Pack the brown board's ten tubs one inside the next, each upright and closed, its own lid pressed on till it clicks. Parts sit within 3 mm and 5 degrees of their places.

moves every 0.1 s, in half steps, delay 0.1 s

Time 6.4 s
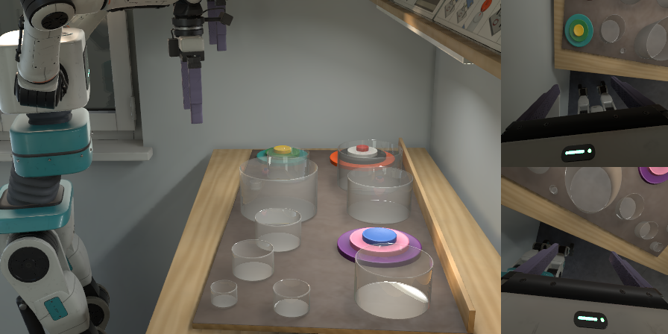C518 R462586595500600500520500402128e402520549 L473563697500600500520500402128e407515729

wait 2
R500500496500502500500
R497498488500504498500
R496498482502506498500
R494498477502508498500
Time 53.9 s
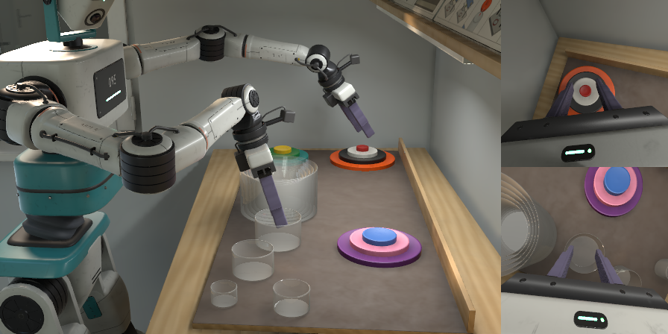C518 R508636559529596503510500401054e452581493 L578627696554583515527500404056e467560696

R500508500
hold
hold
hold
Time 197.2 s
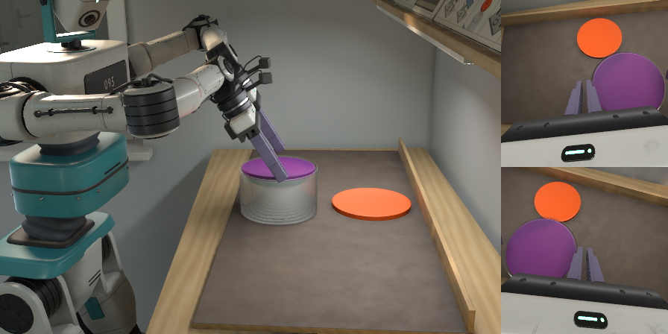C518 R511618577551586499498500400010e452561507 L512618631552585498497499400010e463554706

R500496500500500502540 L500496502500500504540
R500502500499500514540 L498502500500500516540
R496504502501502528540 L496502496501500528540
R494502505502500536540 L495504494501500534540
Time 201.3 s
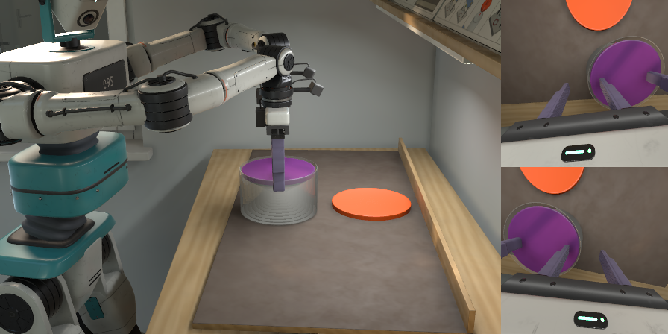C518 R508622579501600502497502400076e457564523 L510622629502600497498497400075e471554696

R500518496 L498516502
R500510498 L498510502
R500506498 L500504500
R500502498 L500500500
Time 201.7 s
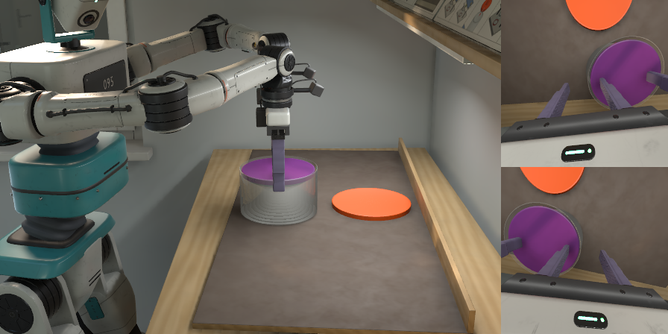C518 R508622579501600502497502400076e457564523 L510622629501600497498497400076e471554696

R500502498
hold
hold
R500480498 L500478500
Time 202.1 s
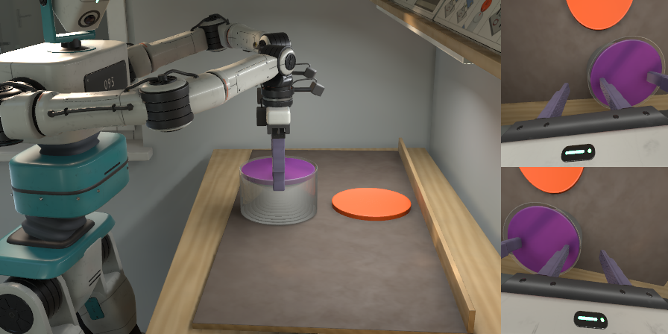C518 R508621579500600501497501400076e457563524 L510621629501600499498499400076e472554695

R500460498 L500458500
R500466500 L500468500
L500490500
hold
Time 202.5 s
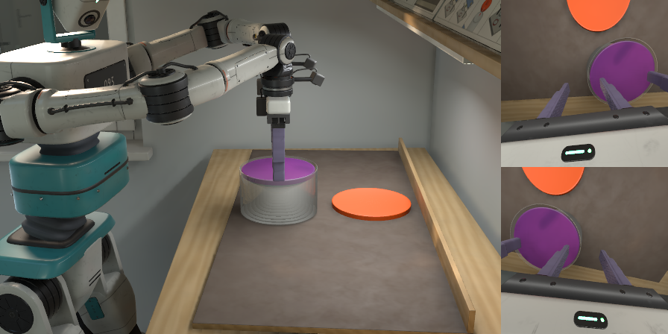C518 R508616579500600500497500400076e457560525 L509616629501600499497499400076e471552695

hold
B500500501
B500500511
B500500528
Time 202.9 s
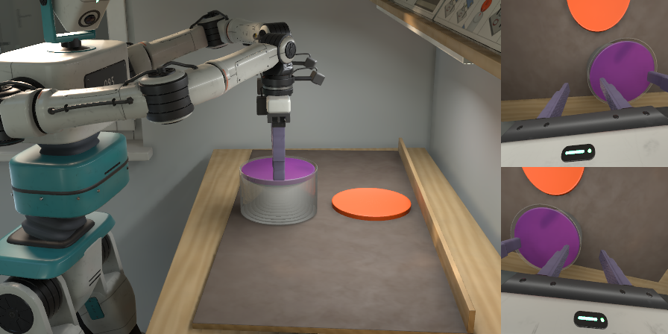C518 R508616579500600500497500400076e457560525 L510616629500600499498499400076e471552695

L498500504 B500500544
R498500504 B500500554
R498500504 B500500556
B500500550
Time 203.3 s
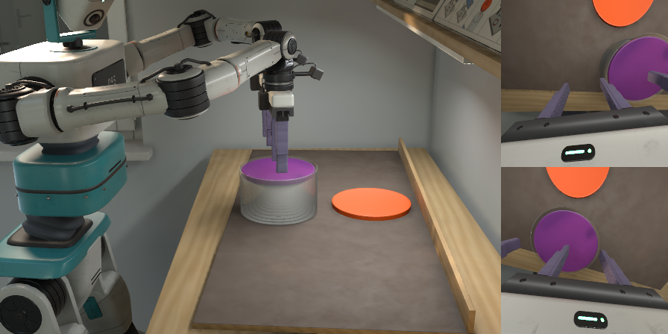C518 R509616594500600500509500400076e465560535 L505616645501600499510499400076e459552705

B500500537
R502500498 B500500519
R502500496 L502502498
L502502496
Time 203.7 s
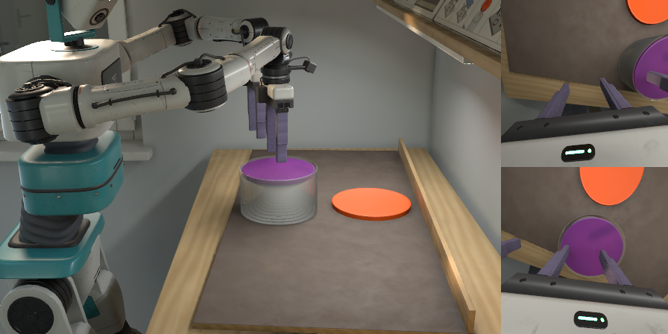C518 R509616609500600500521500402076e472560545 L498615659501600499521499402076e445552713

hold
hold
hold
hold
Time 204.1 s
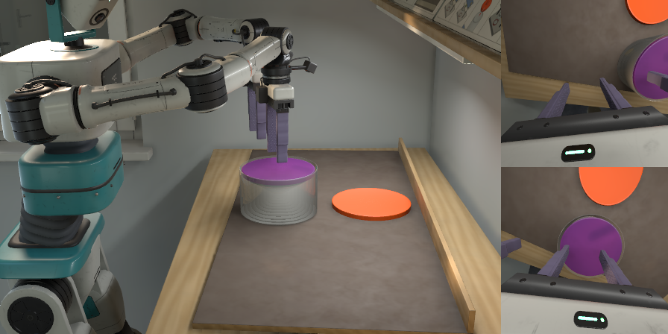C518 R509616608500600500521500402076e471560545 L498616658501600499521499402076e446552713

R508484495500502498460 L508484499500502498460
R517470488500502496460 L522470496500502496460
R534472481501504492460 L545474488501504490460
R554482473501508486500 L566486479501508486500
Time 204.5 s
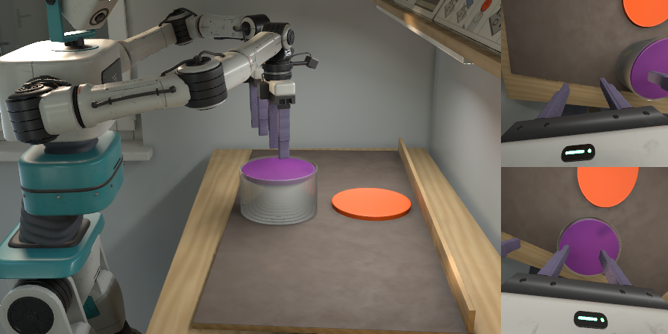C518 R511612607501600500520499402076e471558544 L501612658502600499520498402076e447550712

R565492465500510482500 L578496476500510482500
R565498465502510482460 L584500476502510480460
R565500465502510480471 L586504475502510480470
R567502465500510480500 L588504473500510480500e529500463
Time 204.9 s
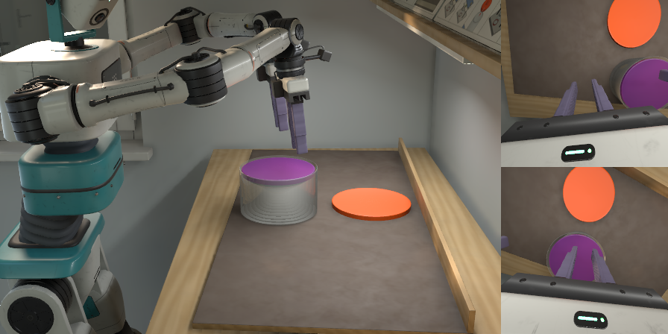C518 R524610601513599500513499401036e471556541 L517611653514599499513498401036e453550705

R567506465500510482500 L586506473500510480500e527502463
R565510467500510482500 L586510473500512480500e527508463
R563518468500510482500 L584518474500512480500
R563526466502510482500 L582526476500510480500
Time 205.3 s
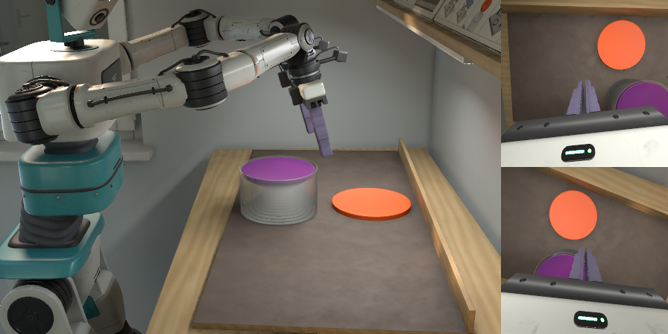C518 R538611593527596499505498400005e471557537 L536612647528596498504497400007e460551696

R559536468502510482500 L578536476502508482500
R557542470500510482500 L576542476502508482500
R555546470500508484500 L574544477500510482500
R554546473500508484500 L572546479500508484500
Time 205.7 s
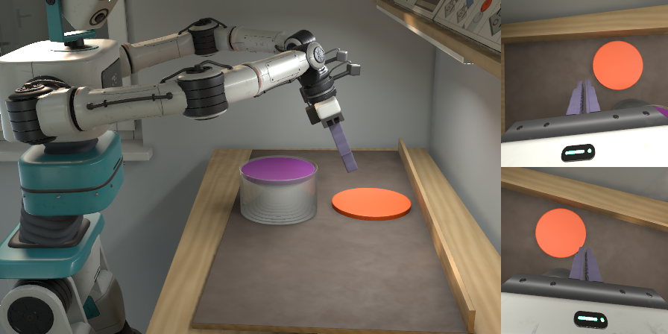C518 R552619586539592497497498400005e472562535 L553619641540592497497498400007e465557688

R550550473500508484500 L568548479500508484500
R542552478501508486500 L559550482501508486500
R528548483 L539546488499504490500
R515540490500502496500 L522540496499502494500
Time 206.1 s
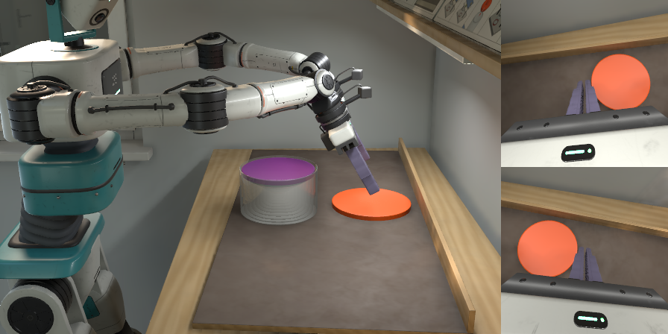C518 R563630580549587495490500400005e472569534 L568630637549587494490499400007e470565678

R506522495 L508524501
R502506500500500498500 L502510500500500498500
L500500500
hold
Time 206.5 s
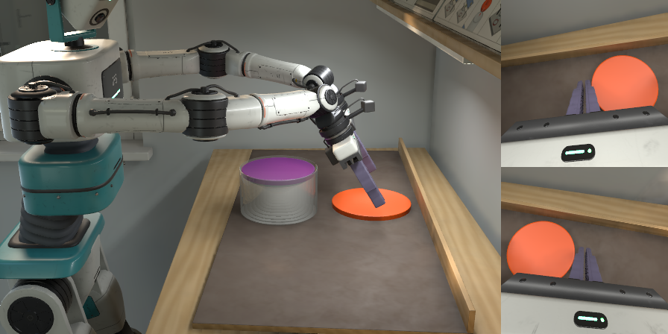C518 R565635579551586494490500401005e472572535 L571635636551586493489499401007e470569676

R500504500 L500504500
R500524500 L500524504
R500546502 L501546508
R500548504 L501546508
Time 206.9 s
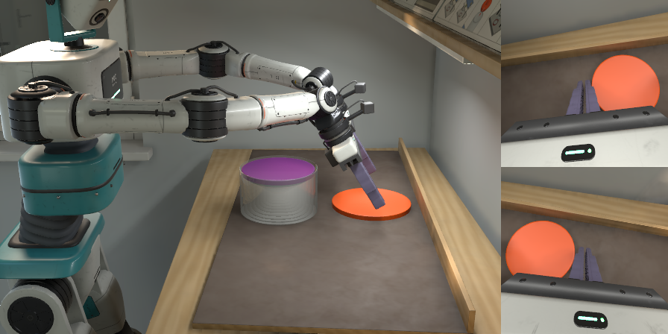C518 R565637579551586494490500401005e472573535 L571637637552585493489499401007e470570676

R500532504 L500532502
R501516508 L497516490
R502504516 L498506482
R501500514 L499500486
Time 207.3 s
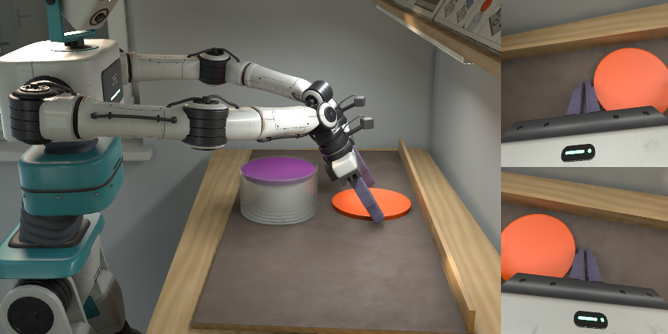C518 R565645580551586494490500401005e472577538 L571645637551586493489499401007e470573676

R501500508 L499500494
L499500494
R500496504 L499496494
R498482504 L497480494
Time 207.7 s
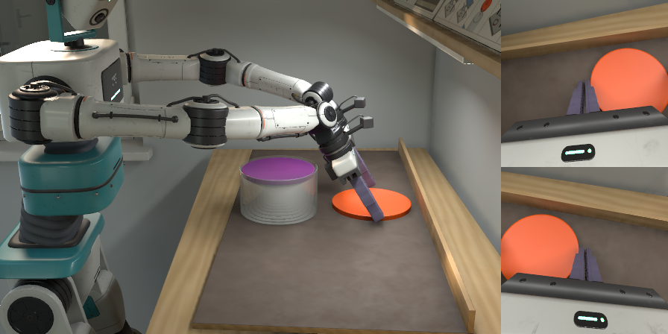C518 R565645581551586494489499401005e472577540 L571645635552585494490499401006e471573674

R496462504502498500500 L495462494
R494442505 L491442495
R490428505 L489428495
R486420505 L485420495498498500500
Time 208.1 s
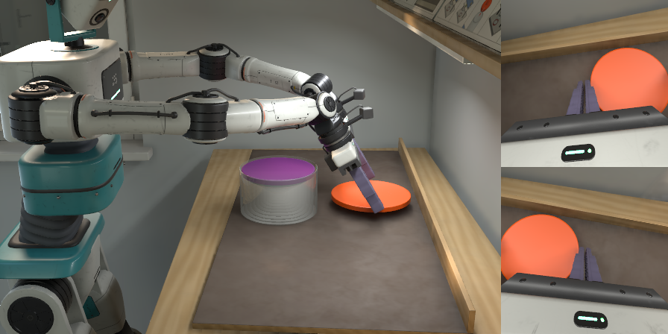C518 R565638581551586494490499401004e472573538 L570638635552585494490499401006e470569676

R484416504502498500500 L481418494
R482416504 L479418494
R478420502 L475422492
R462436502500496500500 L457436494498498500500
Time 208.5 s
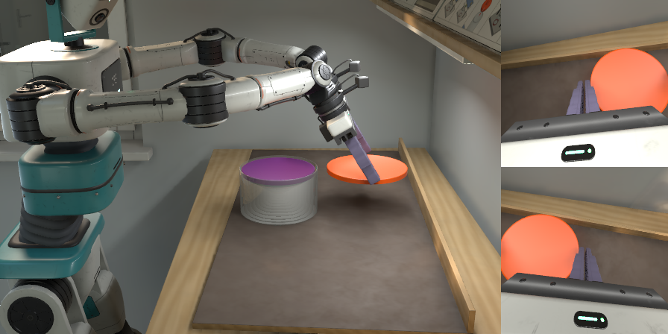C518 R561620581551586495490499400004e472564533 L566620635552585495491499400006e469560680

R446454499502494500500 L435454492498496500500e478456540
R434472499502492500500 L423470492500496500500e474464545
R427484497 L417484490500494502500e474476543
R426490499502494502500 L415492490498494502500e474482541
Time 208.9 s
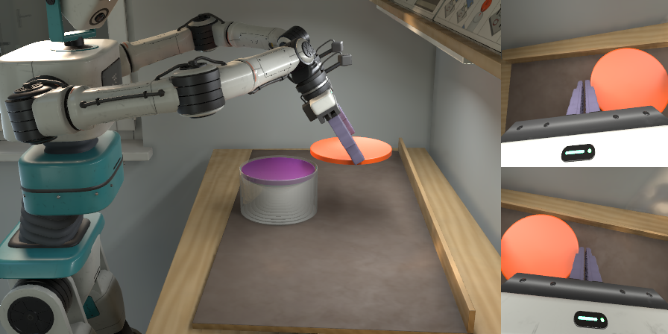C518 R551610580552586496494499400005e470557523 L554610634553585497494500400006e464552688

R426492499502492502500 L415494490498496502500e473480537
R426494499 L415496490498496502500e475482533
R425498497500494502500 L415498490498494500500e479488528
R426502499500492502500 L415500490498494500500
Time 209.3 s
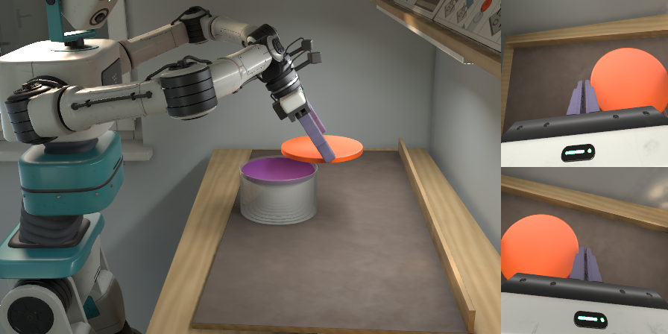C518 R535608579552586498498499400004e467555512 L536608633552585499498500400006e458548696

R426504499502492500500 L415504490498494502500
R430510499502494500500 L419510490498496502500
R438516498502494502500 L429518491498496502500
R456526502 L451528493
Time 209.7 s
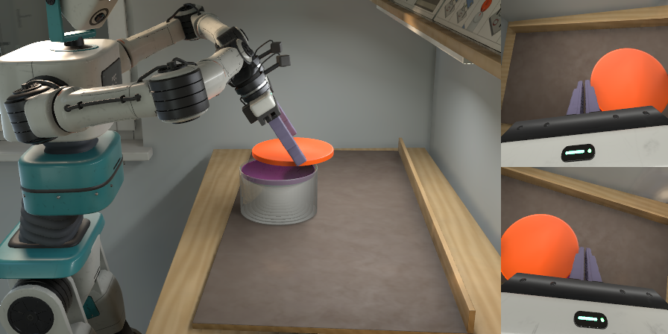C518 R519610578552585500503499400004e464555505 L518610632553585501503500400006e455546701

R476532502 L473532495
R490524505 L489522495
R496508504 L498508496
L498500496498500500500
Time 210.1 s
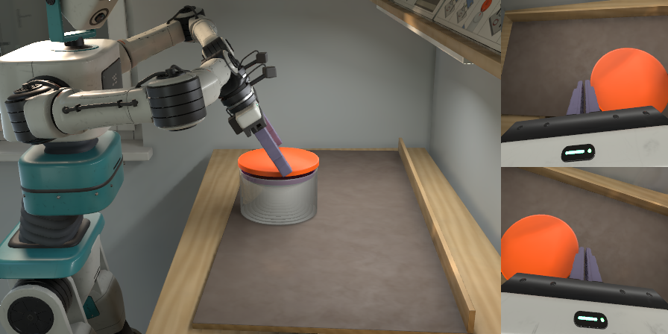C518 R513615577551586501504499400004e464557503 L511615631552585502504500400006e455548702

hold
hold
R500506504 L502506496
R500514504 L502514496
